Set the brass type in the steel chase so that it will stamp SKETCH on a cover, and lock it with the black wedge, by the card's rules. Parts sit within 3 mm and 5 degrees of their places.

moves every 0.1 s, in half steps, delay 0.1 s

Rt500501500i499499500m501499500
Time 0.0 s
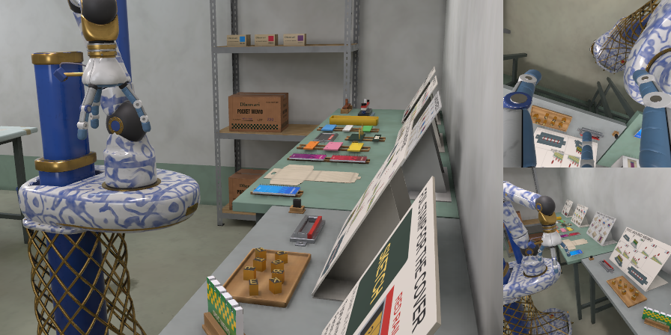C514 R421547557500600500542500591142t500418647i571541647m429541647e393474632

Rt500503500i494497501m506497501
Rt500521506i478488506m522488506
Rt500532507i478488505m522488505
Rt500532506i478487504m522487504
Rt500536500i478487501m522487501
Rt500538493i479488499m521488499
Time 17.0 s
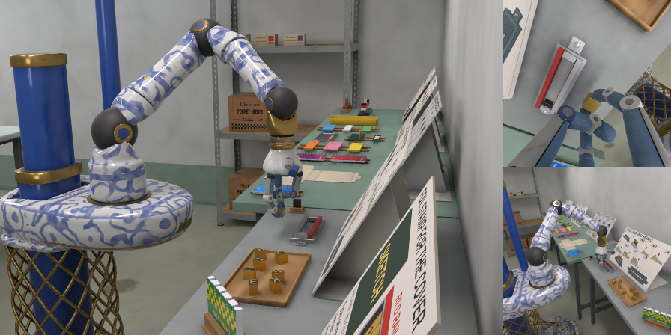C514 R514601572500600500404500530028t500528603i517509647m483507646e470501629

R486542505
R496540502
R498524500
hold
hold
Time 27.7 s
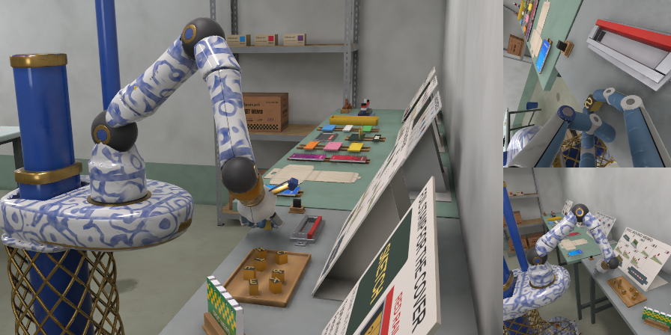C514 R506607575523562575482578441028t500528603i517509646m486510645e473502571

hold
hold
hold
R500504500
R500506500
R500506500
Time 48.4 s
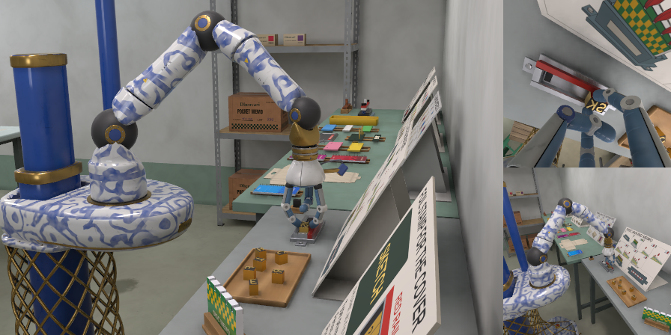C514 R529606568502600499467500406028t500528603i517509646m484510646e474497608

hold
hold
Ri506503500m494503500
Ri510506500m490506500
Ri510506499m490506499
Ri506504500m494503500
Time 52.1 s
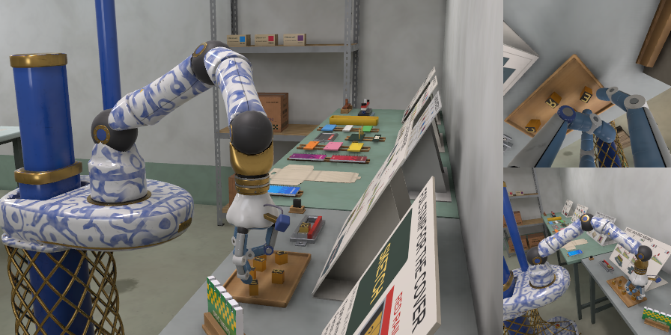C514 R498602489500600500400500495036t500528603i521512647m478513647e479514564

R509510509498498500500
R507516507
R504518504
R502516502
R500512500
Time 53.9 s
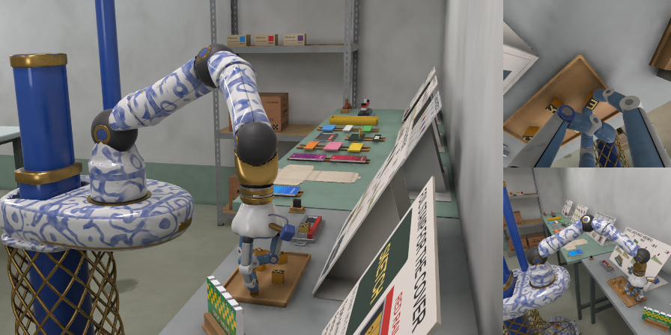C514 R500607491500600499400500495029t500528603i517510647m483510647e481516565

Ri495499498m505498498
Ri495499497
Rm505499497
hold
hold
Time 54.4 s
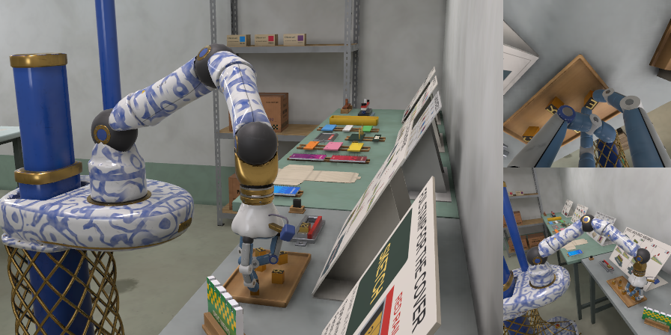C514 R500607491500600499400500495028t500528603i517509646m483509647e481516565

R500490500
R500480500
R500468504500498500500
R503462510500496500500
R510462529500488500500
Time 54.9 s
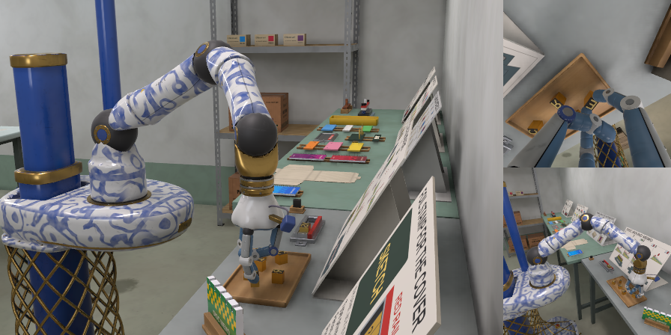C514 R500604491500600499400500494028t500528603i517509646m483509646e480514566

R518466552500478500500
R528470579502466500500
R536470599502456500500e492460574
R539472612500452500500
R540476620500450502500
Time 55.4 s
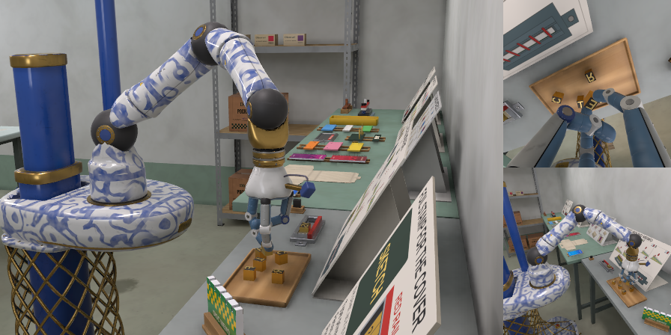C514 R507594510501600499406501466028t500528603i517509646m483509646e478504579

R542486620500450502500
R542496620502450502500
R542502620502450500500
R542506620502448500500
R541516618502450500500
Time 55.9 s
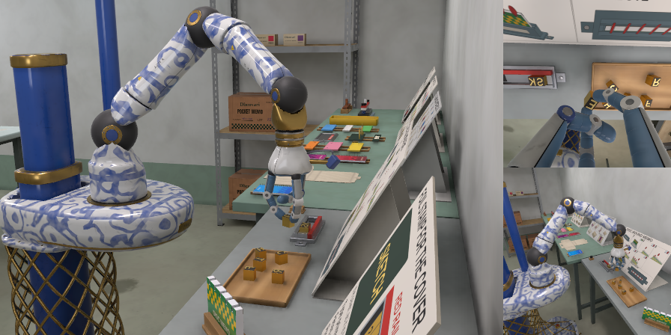C514 R518592539501600499428500431028t500528603i517509646m483509646e472495598

R541524616500450500500
R538524605500454500500
R533520593502462500500e503508536
R523518564502474500500
R513518539500484500500
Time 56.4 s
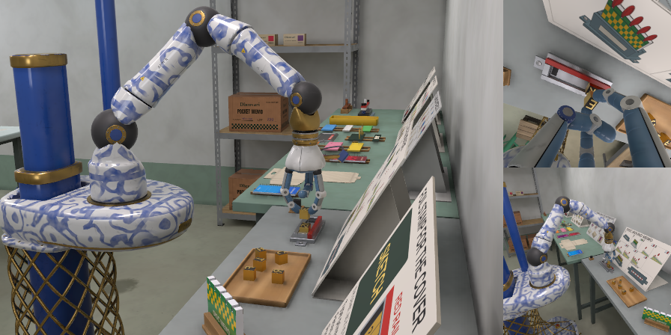C514 R529598569500600500466500406028t500528603i517509646m483509646e471495609

R505518516500492500500
R502516506
hold
hold
hold
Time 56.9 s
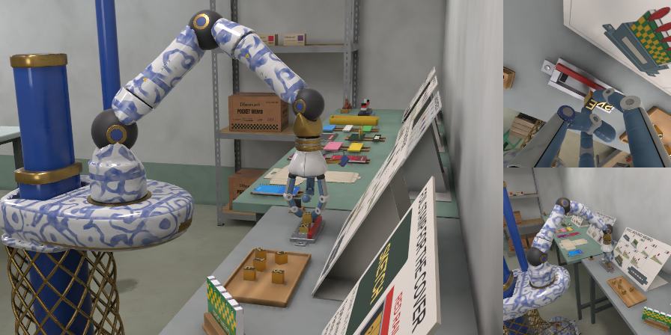C514 R530602573500600500471500404028t500528603i517509646m483509646e472496611

R500500498
R500502496500500498500
R498504494
R498506496500498498500
R500506498
R500506500
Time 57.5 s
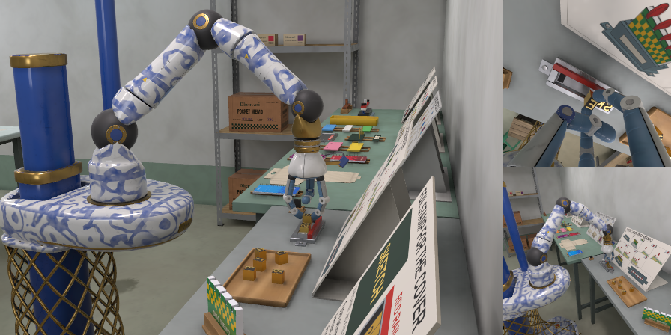C514 R530603572501600500472500404028t500528603i517509646m483509646e472496610

R500506500
R500508500
R500508498
R498508496
R498506496
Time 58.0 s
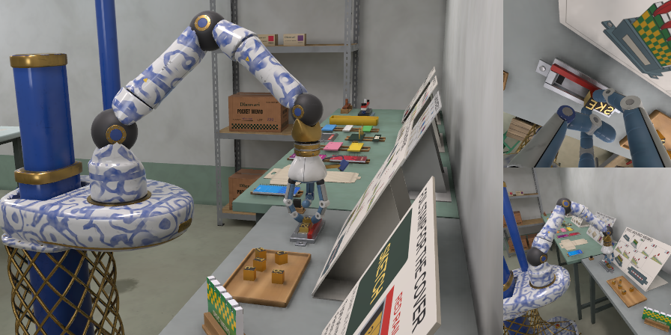C514 R530605572501600500472500404028t500528603i517509646m483509646e473497610

R498504498
R500504498
hold
R500500500
hold
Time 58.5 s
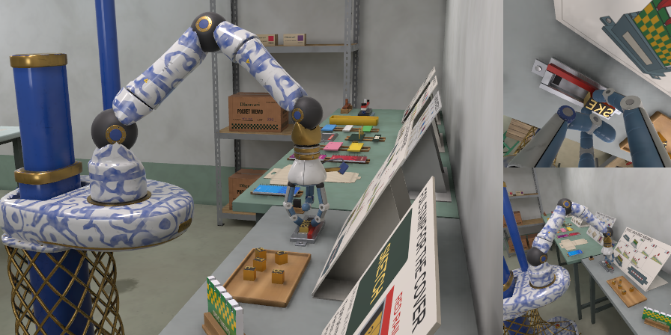C514 R530606571501600500472500404028t500528603i517509646m483509646e474498610

hold
Ri506503500m494503500
Ri510506500m490506500
Ri510506499m490506499
Ri505503500m495503500
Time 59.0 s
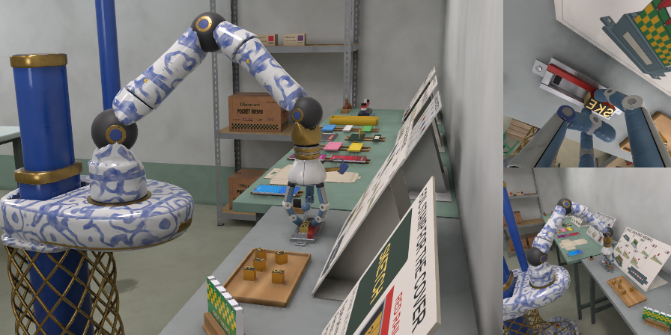C514 R530606571502600500472500404034t500528603i520511646m480511646e474498610

Ri499500501m501500501
Ri496498501m504499501
hold
Rm503499500
hold
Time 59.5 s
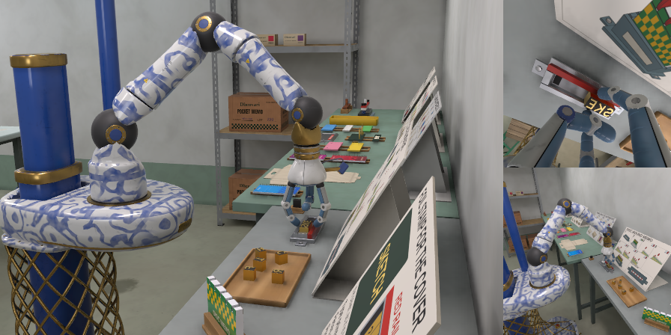C514 R530606571502600500472500404039t500528603i523513646m477513647e474498610

hold
hold
R500490500
R498480498
R493476487500502500500
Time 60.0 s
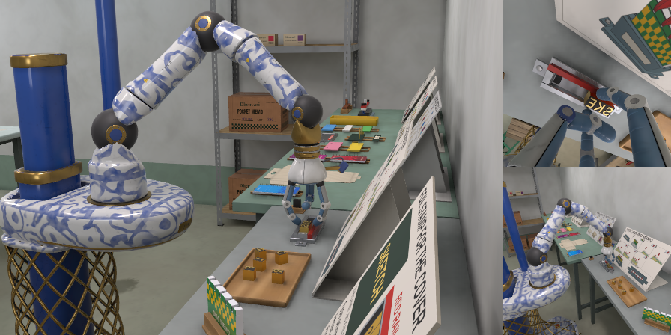C514 R530605571502600500472500404036t500528603i522512646m479512646e474497610

R484480471500506500500
R470488443500510502500
R457494416500514502500
R446500395500516500500
R439500383500518500500
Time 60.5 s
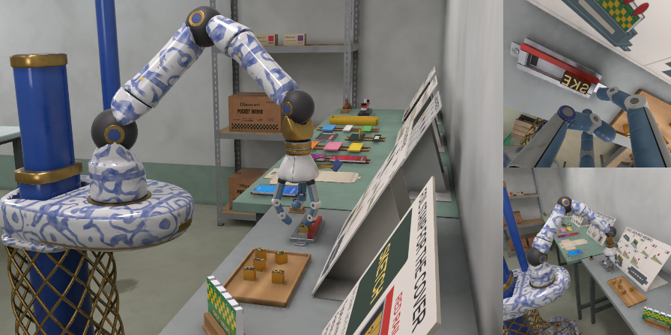C514 R523601557501600500464500407036t500528603i522512646m479512646e471495605

R436500376500520502500
R438500379500520502500e509512441
R443500387500518502500e511514443
R450502404500516502500e508514447
R463502431500512500500e503512460
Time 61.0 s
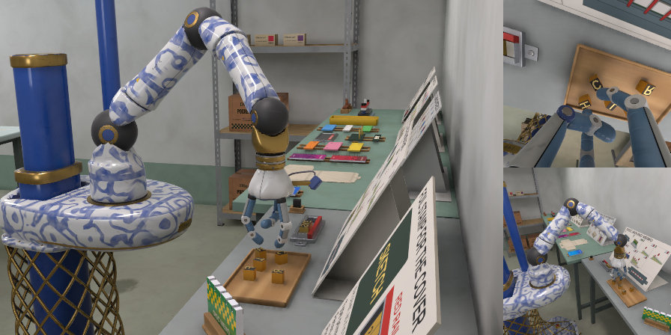C514 R506601526500600501448501414036t500528603i522512646m479512646e473496588

R477502460
R491500481498502500500
hold
R500500500
hold
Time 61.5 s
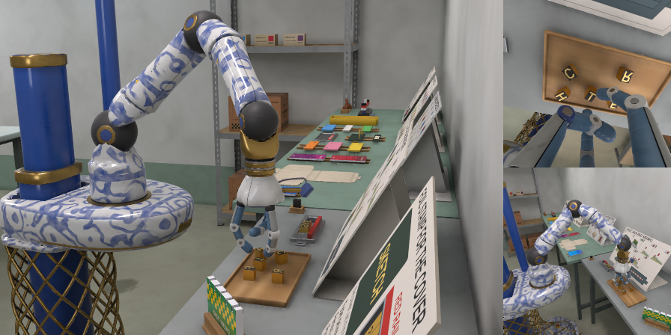C514 R502602519500600500445500417036t500528603i522512646m479512646e473498582

R500502502
R502510502
R502516502
R500520502
R500518500
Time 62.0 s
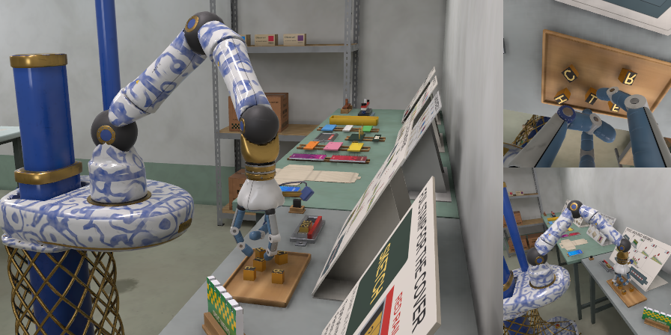C514 R502604519500600500445500417036t500528603i522512646m479512646e474498582

R500514500
R500512500
hold
hold
hold
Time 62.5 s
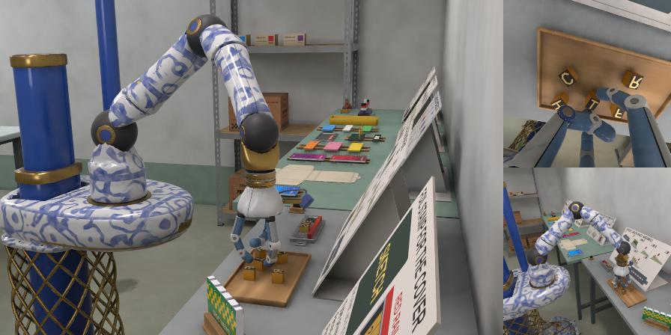C514 R502608519500600500445500417036t500528603i522512646m479512646e475500581

Ri495497500m505497500
hold
hold
hold
Ri498499500
Ri496499500m502499500
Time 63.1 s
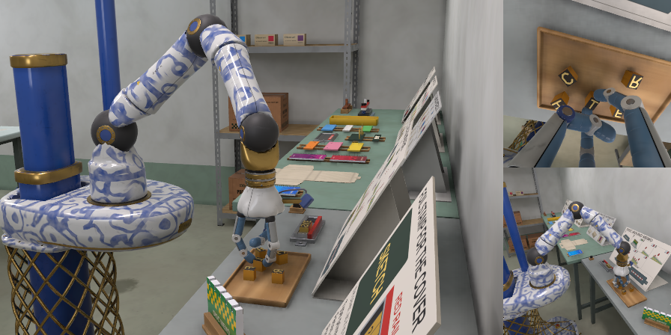C514 R502608519500600500445500417030t500528603i518510647m483510647e475500581

Ri495499500m503499500
Rm504498500
Ri495499499m505498499
Ri495499498m505499498
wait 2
R500490500
R500480502
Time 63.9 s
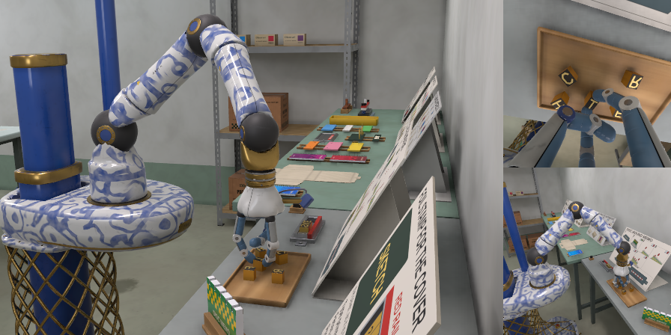C514 R502607519500600500445500417028t500528603i516509647m483509647e475500581

R502468504
R505462508
R514466527500496502500
R526474552500492502500
R540486581500488500500
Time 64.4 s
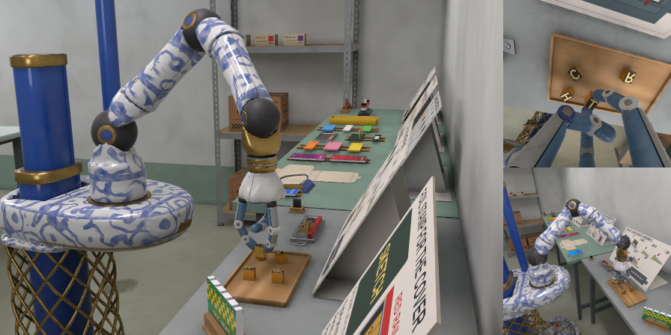C514 R503600522500600500446500416028t500528603i516509647m483509647e472496585

R552494605500486500500
R557498617500482500500
R558498621502482500500
R559498619502482500500e499502560
R559500617502482500500e501506558
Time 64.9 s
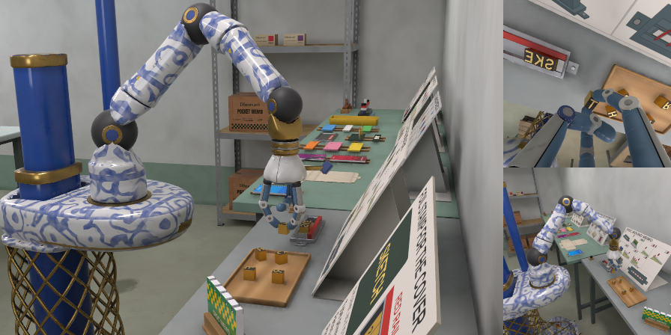C514 R517598549500600500458500409028t500528603i516509647m483509647e470493600

R553502609502484498500e502506550
R545500594502488498500e501508540
R531506567500490500500e504510526
R521514540500494500500e507510515
R509516517
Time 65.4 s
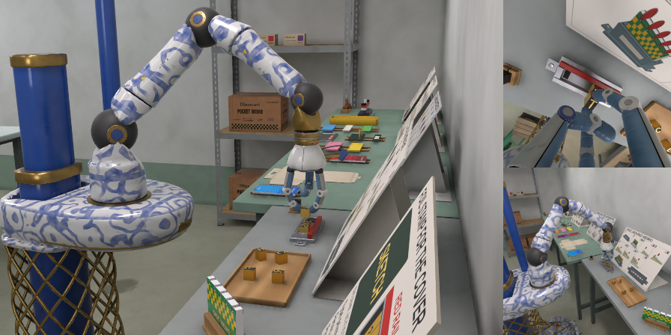C514 R530599574500600500470500405028t500528603i516509647m483509647e471495612

R502514506
R500508500
R500504498
hold
hold
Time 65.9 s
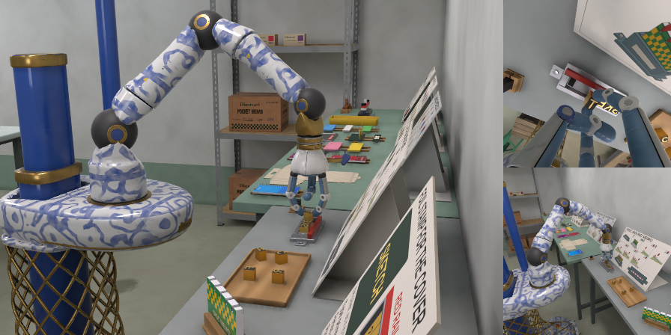C514 R532602577500600500471500404028t500528603i516509647m483509647e472497613

hold
R498500498498500496500
R498504496499500492500
R498504496498500494500
R500504498
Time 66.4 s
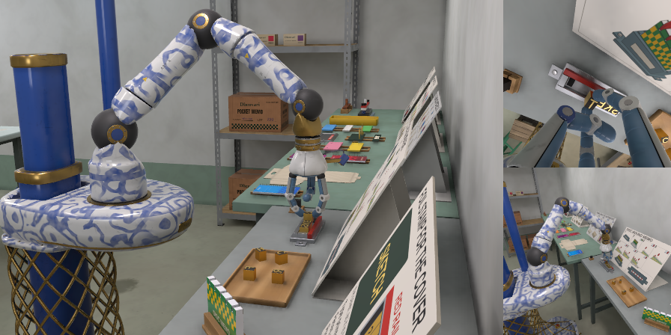C514 R531602576503600500471500404028t500528603i516509647m483509647e471496613

R500506500
R500506500
R500506500
R500506498
R498508496
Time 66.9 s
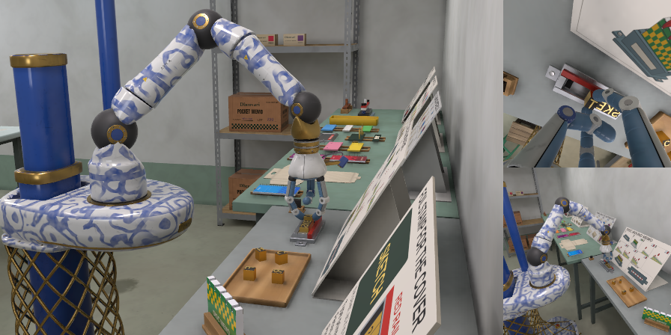C514 R531604576504600499471500404028t500528603i516509647m483509647e472496613

R498508496
R498506496
hold
hold
R500500500
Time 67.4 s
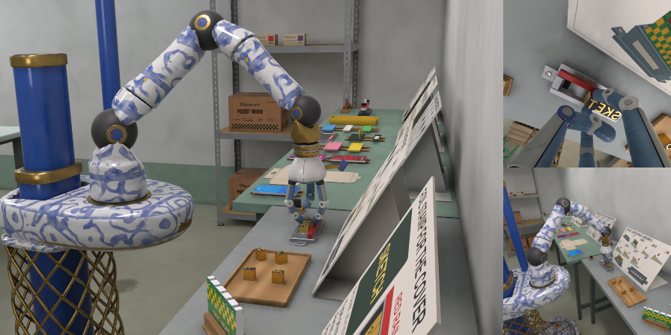C514 R531606575504600499471500404028t500528603i516509647m483509647e473497612

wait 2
Ri504502500m496503500
Ri507504500m493504500
Ri509505500m490506500
Ri505503500m495503500
Ri500501500m500500499
